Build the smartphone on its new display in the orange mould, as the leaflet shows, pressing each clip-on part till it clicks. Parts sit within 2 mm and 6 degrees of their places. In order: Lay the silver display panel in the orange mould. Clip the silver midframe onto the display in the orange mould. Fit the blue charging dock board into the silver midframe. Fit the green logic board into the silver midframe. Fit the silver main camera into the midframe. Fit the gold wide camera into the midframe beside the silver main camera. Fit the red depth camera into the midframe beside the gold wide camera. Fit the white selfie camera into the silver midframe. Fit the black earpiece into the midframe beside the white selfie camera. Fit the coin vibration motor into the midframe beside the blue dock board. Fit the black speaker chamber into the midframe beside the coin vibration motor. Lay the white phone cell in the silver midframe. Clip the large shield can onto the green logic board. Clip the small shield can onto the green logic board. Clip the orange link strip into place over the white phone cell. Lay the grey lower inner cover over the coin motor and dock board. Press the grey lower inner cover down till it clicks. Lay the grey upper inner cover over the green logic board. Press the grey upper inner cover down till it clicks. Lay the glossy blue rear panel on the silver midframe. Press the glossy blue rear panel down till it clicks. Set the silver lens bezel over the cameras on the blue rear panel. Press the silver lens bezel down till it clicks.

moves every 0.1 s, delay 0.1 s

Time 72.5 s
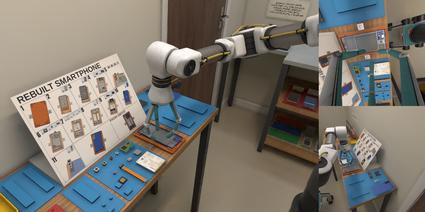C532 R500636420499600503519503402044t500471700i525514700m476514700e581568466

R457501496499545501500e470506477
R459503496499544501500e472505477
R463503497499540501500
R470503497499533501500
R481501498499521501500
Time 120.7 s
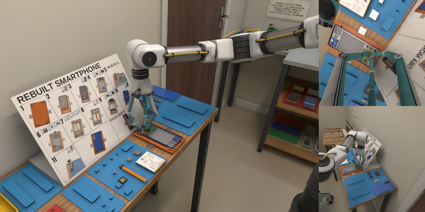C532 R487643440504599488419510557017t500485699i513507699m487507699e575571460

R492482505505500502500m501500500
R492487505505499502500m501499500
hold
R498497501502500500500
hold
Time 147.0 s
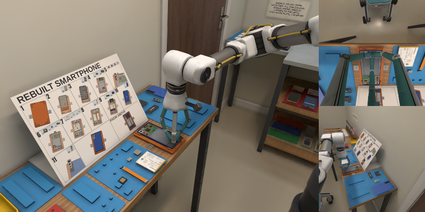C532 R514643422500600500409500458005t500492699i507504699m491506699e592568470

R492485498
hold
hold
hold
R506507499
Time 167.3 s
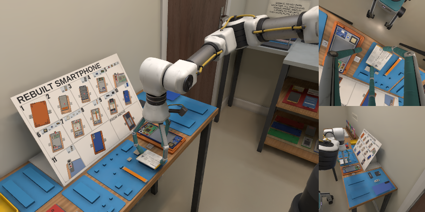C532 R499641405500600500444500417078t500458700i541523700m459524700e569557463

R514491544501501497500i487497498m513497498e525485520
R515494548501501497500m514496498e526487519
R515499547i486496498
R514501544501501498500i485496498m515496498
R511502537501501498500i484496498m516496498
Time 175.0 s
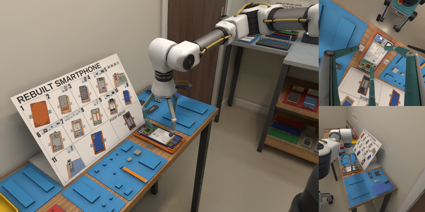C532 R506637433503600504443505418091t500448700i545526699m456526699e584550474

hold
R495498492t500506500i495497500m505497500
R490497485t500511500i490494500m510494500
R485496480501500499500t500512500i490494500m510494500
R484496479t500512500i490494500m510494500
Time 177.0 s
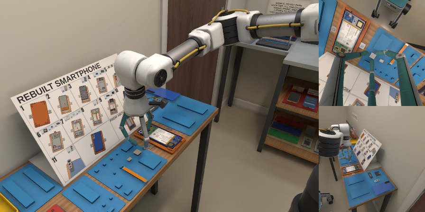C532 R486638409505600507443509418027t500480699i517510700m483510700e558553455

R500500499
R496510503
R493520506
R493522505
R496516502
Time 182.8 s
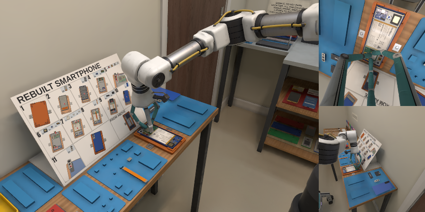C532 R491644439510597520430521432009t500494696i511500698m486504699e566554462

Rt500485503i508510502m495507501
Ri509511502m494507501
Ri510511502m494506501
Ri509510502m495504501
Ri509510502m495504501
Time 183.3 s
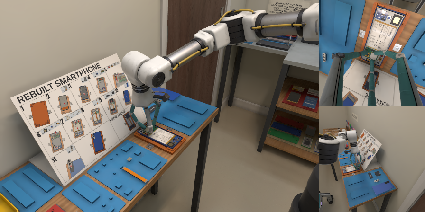C532 R492644439510597520430522432026t500478700i515507698m483510699e566554462

Ri509509503
Ri509508503m495504502
R500500498i508508503m495503502
Ri508508503m495503502
R500501499i507507503
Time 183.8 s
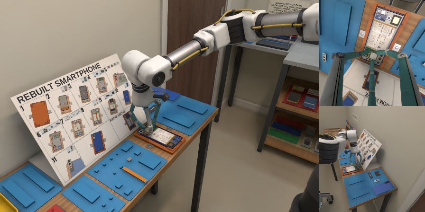C532 R492644439510597520430521432031t500478700i519512698m481512699e566553462

Rm495503501
Ri507506503m495502501
hold
Ri507506503
hold
R500501498m498501501
R499493497499499501500m499501501e501494503
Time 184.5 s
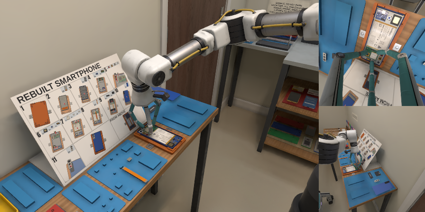C532 R491643440510597520430521432035t500478700i520512699m478513700e566553462

R497483496497497502500i506505503
R494475495494494503500m502499500
R491472494491492504500i498498499m504498499
R492479496493494503500i494495498
Ri494495498
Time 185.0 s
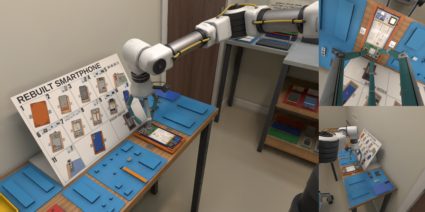C532 R489636438505599513434513426037t500478700i524516701m479512700e568549465

hold
hold
hold
R497498482499499500500t500505500i495497500m505497500
R493498464498497500500
R489499446498496499500t500505500i495497500m505497500
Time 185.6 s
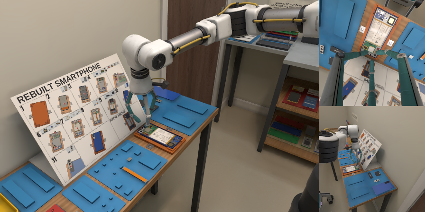C532 R488634436504599511436511424030t500479700i519511700m481511700e568549465

R488501440498495499500t500504499i494496498m505497498e471505475
R487504438498496499500t500511496i485491494m514492494e471505473
R488506441498496500500t500501500i500499500m500500501
R490507449499497500500i505503502m496502502
R493506460499497500500t500494502
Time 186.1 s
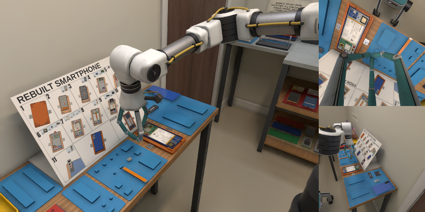C532 R482635411505600508441509420003t500490697i506503697m493504697e556551454

R496503476
hold
hold
hold
hold
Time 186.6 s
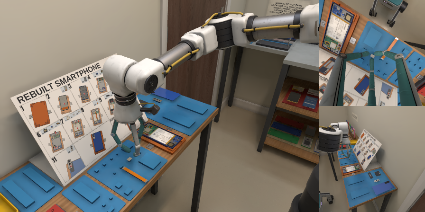C532 R480637400505600507443509418018t500484699i513508700m487507699e551553448

hold
R495510502
R490519504500499500500
R491520504
R495512501
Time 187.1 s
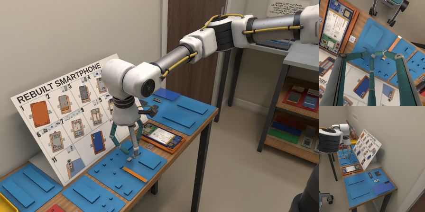C532 R478642402505600507443508418018t500484699i513508700m487507699e551555447

R499505500
R500503499
R500504499
R500504499
hold
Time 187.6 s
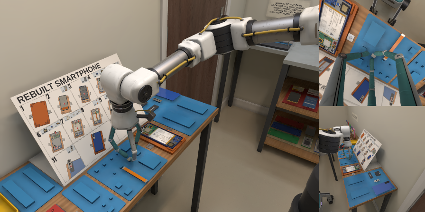C532 R477645402505600507444508418018t500484699i513508700m487507699e551557446

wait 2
Rt500502500i498499500m502499500
Rt500504500i496497500m504498500
Rt500504500i496497500
Rt500504500i496497500m504498500
Rt500504500i495498500m504498500
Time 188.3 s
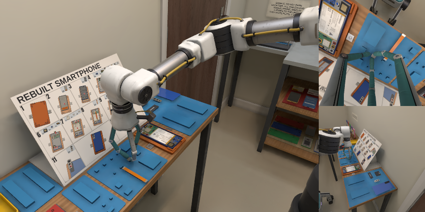C532 R477645402505600507444508418011t500488699i510505700m490506699e551557446

Rt500504500i495498500m504498500
Rt500504500i499500500m500500499
Rt500504500m500500499
Rt500504500
Rt500501499i494497498m504498499
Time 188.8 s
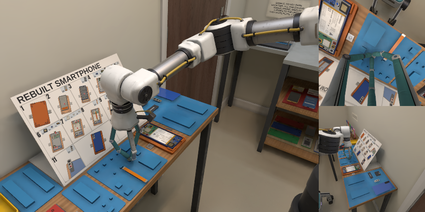C532 R477645402505600507444508418004t500494699i508504700m491505699e551557446

Rt500504498i489494496m509495497
Rt500505497i487493495m511494496
R501499498
R501497498t500501500i493498498m506499499
R501494499m506499498
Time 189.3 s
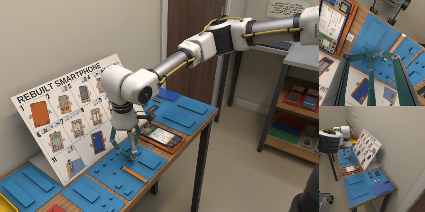C532 R477645402505600507444508418001t500497698i508502700m491503699e551557446

R502486503
R504479508i493498497
R509479522501500499500m506499498
R514484536502500498500e515486522
R519490547503500497500e521487526
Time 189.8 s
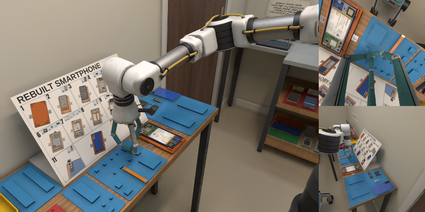C532 R478641404505600507444508418002t500496699i508503700m491503699e552554449

R520493551503500498500e523489526
R520496551503500498500
R520499550503500498500
R520502548503500497500
R518503545504500498500
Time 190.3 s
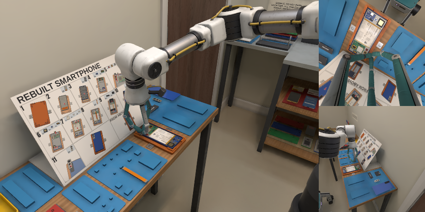C532 R486637426508599511444513418002t500496699i508503700m491503699e563550461

R515503538503500498500
R512502528
R507501516501500499500
hold
hold
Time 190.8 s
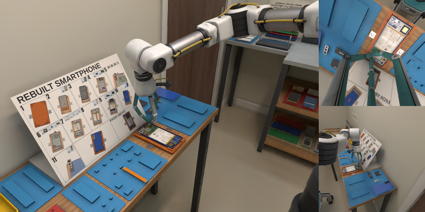C532 R494639445510598514444518419002t500496699i508503700m491503699e571549467

hold
R499506497505500497500
R498512496509499495500
R498514495508499495500e482504486
R499511497
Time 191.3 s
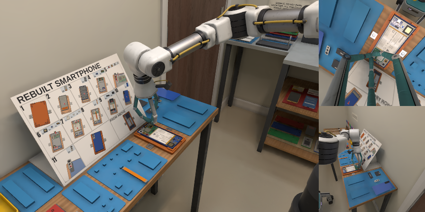C532 R494640445512598518445521419002t500496699i508503700m491503699e567550464

R501509499
R502510499
R501512499
R501514499
R501514500
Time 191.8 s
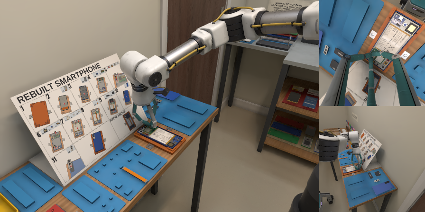C532 R493645445515596523446528420002t500495699i508501698m491501698e565551462

R502512501t500506498i488498498m510499498
R503505501t500508497i487499498m511500498
R503498502m511500498
R503497501t500507497
hold
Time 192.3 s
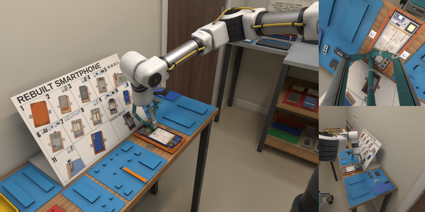C532 R493645445515596523446528420001t500495699i508500698m491500698e565552462

hold
R501499499i488496496
hold
hold
Rt500500499i492498497m507499497
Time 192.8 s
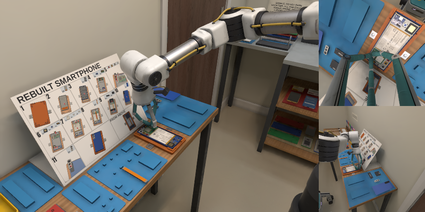C532 R493644445515596523446528420001t500496698i507502699m491502699e565551462

Rt500493501i501503499m500503499
Rt500488501i506506500m495506500
Rt500490502i507507501m494506501
Ri508506502m494506502
Ri506505502m495505502
Ri505505502m495504502
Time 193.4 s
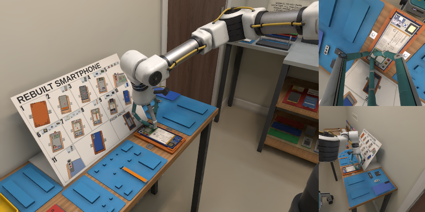C532 R494644445515596523446528420016t500484700i512506699m488506699e565551462

R500499499i505505502
Rm495504502
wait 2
Rm495503502
Ri503503501
R500499498
R499493498499500501500m494503501
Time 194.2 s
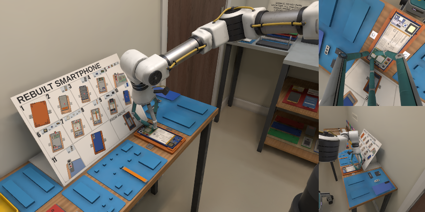C532 R494644445515596523446528420020t500484700i515509700m487508699e565551462

R498486497496500503500i502502501
R495482496493501505500i499499500
R494483494490501507500i497497499m502499499
R495489495492501506500m504497499
hold
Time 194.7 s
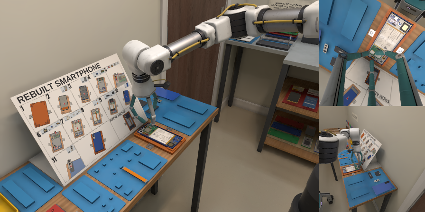C532 R491638443509599514444517419024t500484700i515509700m482510700e568549465

R499498498
Rm501500500
Rm501500500
R500498497t500497500i502501500m499501500
R500498490t500492500i507504500m493504500
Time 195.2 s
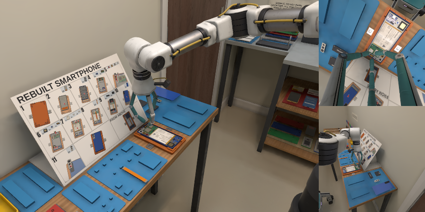C532 R491638443508599512444514419021t500484700i515509700m485508699e570549466

R499498482499500500500t500487500i511506500m489507500
R499497476499500501500t500484500i514508500m486508500e495499497
R499497475499500501500t500483500i515508500m485508500
R499497475499500501500t500483500i515509500m485509500
R499498475t500484500i515509500m485509500
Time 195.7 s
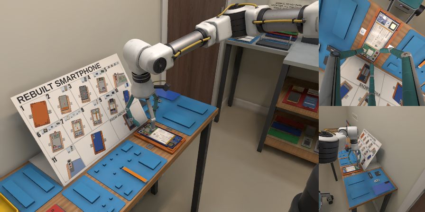C532 R490637435507599510443512419063t500461700i533519700m467519700e568549465

R498498475499500501500t500484500i515509500m485509500
R498497475499500501500t500484500i515508500m485508500
R499497475498500501500
R499498474
R499499475
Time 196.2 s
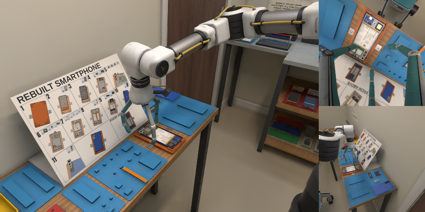C532 R489636424506599508443510418112t500437700i554531700m446531700e565550462

R498499475499500501500
R498499475
R499499475499500501500
R499500475499500501500
R499500475e493501493
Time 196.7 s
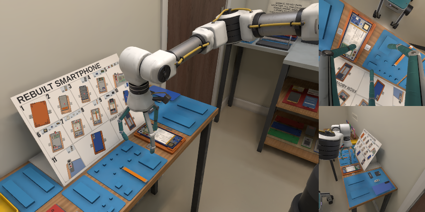C532 R489637413504600507443508418113t500437700i555531700m446531700e561552459

R499501475498500501500
R498501475
R498502475
R498502475499501501500
R499503475
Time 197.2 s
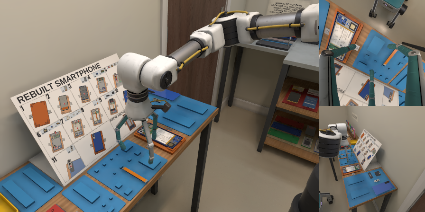C532 R488637402503600505443506418113t500437700i555531700m446531700e558553455

R499502475499500501500
R499502476499500501500
R499502477
R499501484499500501500
R500500492
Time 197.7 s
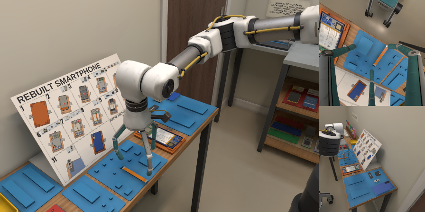C532 R487639392502600504442504418113t500437700i555531700m446531700e554556450

hold
hold
hold
hold
R501508499
R501517499
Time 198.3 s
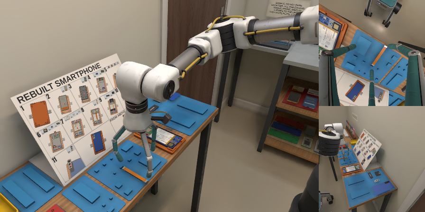C532 R487639391502600503443503418113t500437700i555531700m446531700e554557450

R501519499
R500513499500501500500
R500506499
hold
R500500499
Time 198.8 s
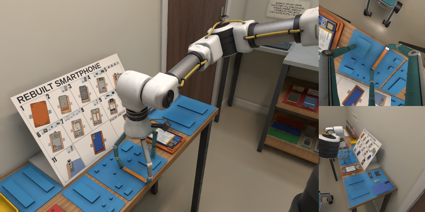C532 R487645391502600503442503419113t500437700i555531700m446531700e554560448

hold
Rm499501500
Rt500501500i498499500m502499500
Rt500507500i493496500m507496500
R500500499t500499500i499500500m501500500
Rt500504500i494497500m507496500
R501500499t500510499i488493499m513493499
Rt500514499i484491499m516491499
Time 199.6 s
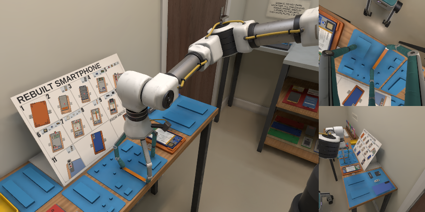C532 R487646391502600503442503419106t500439700i551529700m450529700e554560448

hold
Rt500498500i496501500m504501500
Ri495502500m505502500
Ri494503500
Ri493502500m506501500
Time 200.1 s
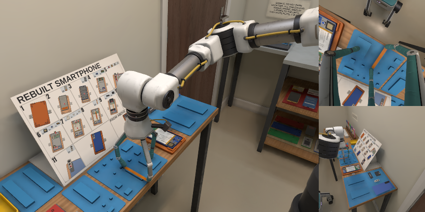C532 R487646391502600503442503419095t500449699i549525699m451526699e555560449

Ri492502500m507501500
Rm508501500
Ri491501500m509501500
Ri490501500
Rm510501500
Ri489501500m511501501
Ri488501500m512500501
Ri487501500
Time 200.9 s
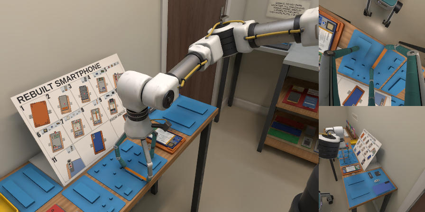C532 R487646391502600503442503419096t500448699i549526699m451527699e555560449

R500498499m513500499
R500495499i486500499m514500499
R502486503i485499499e501490506
R506478511501500499500i484498499m515499499
R514478526i483497499m516498499
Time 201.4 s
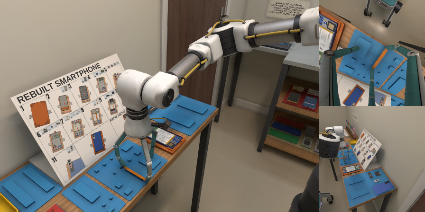C532 R487644391502600503442503419097t500448699i549529700m451528700e555559449

R520483541502500498500i483496499m517497499
R526489551502500498500i482496498
R527492554503499498500i481495498m518497498
R527495554m519496498
R527497553503500498500i480495499m520496498e535489527
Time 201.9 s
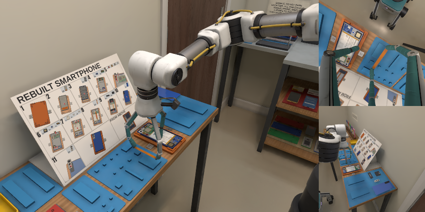C532 R496637410504600505442507419097t500448699i549528699m450528700e565553461

R526500552503500498500m521495498e535488525
R524501549503500498500i479495499m522495498e533491521
R521502541502500498500i478495498
R516501531i477495498m523495498
R510501518501500499500i476495498m523494497
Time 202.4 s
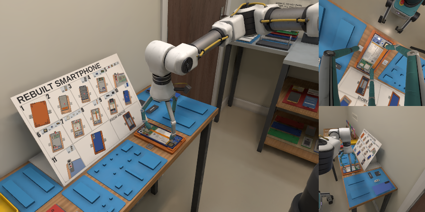C532 R507637433506599509443511419097t500448699i549527699m451528700e581549472

Rm524494497
Ri475495498m525494497
Ri474495497
Ri473495497m526495497
R500500498i472495497m527495497
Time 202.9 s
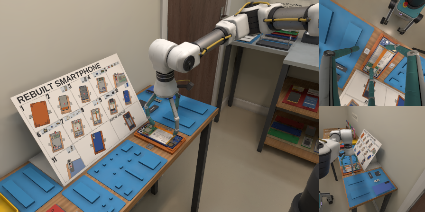C532 R509638438507599509443512419096t500448699i549527699m451526699e584549474

R501505498i472494497
R501511498i471494497m528495497
R501513498i470494497m529495497
R501511499501499500500i469494497
R500509499m530495497
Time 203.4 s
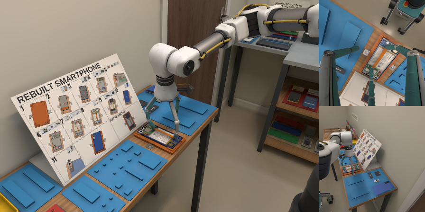C532 R510641438507599509443512419096t500448699i549527699m451526699e584551473

R500510499i468494496m531495497
R500512499i467494496
R501515499i466495496m532495497
R501515500i465496497
R502513500i463497497m533497497
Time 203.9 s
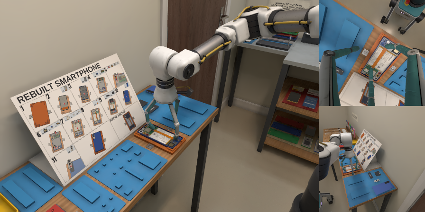C532 R509644438506599509444511418095t500448699i551523698m452524699e584552473

R503506500i462498497m533499497
R503499500i461499497
R502498500i460499497m534499497
Rm535499497
Ri459497496m536498497
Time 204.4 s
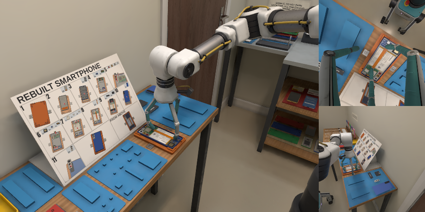C532 R510643438507599509444511418096t500448699i550526700m451526699e584552473

Ri459497495m537497496
R500500498i458497495
Rt500495500i462499495m534498496
Rt500489500i467502497m529502498
R501500499i468503497m528503498
R501500500i469503497m527503498
